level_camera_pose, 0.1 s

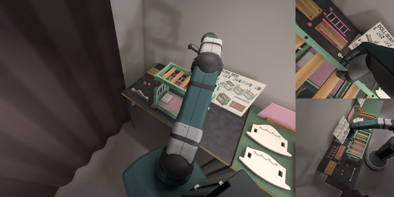R 314 541 681, -35 84 -41, 52 54 66, 16, tips 16 31 124, 21 61 125, 4 63 125. Base. Camera 895, 0 77 64, 100 0 0
R578635420465584459552554566016t500500500i500500500m500500500 B500500500

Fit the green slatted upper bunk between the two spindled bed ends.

R579635420465584459552554566000t501519493i499489496m501493497
